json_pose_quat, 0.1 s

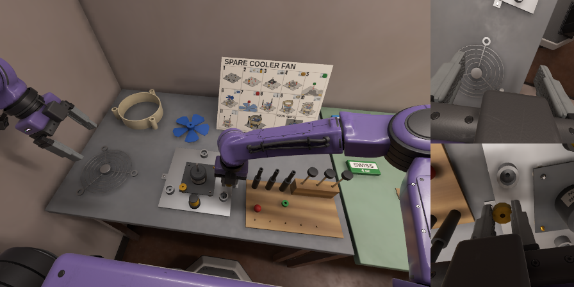R 407 1 74, 0 0 -100, -1 100 0, 24. L 381 396 273, 6 -37 -93, -99 -17 1, 94. Base. Head 8 54. Camera 123 10 681, 58 8 -81, 13 -99 0
{"right": {"position": [0.407, 0.001, 0.074], "rotation": [0.002, 0.005, -1.000, 0.000], "gripper": 0.024}, "left": {"position": [0.381, 0.396, 0.273], "rotation": [0.125, 0.751, -0.633, 0.144], "gripper": 0.094}, "base": [0.000, 0.000, 0.000], "head": [0.134, 0.942]}

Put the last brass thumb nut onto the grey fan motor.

{"right": {"position": [0.428, 0.019, 0.077], "rotation": [0.000, 0.284, -0.959, 0.000], "gripper": 0.018}, "left": {"position": [0.382, 0.396, 0.273]}}
